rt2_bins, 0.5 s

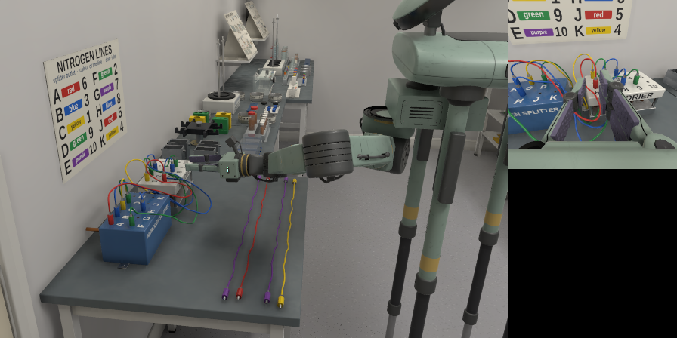R 758 -24 930, 98 -13 -11, -14 -99 -3, 22. Base. Camera 417 1201 1443, 12 -92 -38, -99 -14 1

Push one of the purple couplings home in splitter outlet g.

0 102 181 134 142 169 41 208 128 128 128
